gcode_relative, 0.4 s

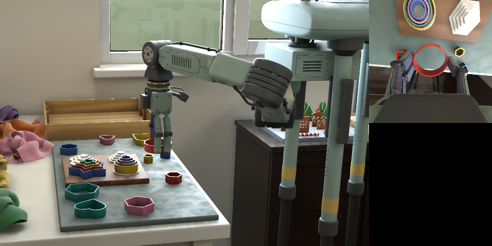R 560 -9 100, 0 0 -100, 10 -99 0, 75. Base. Camera 872 1527 547, -24 -94 -24, -97 24 2

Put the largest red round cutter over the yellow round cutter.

G91 G1 X66.9 Y23.6 Z0.6 A0.1 B0.0 C2.5 S69.2
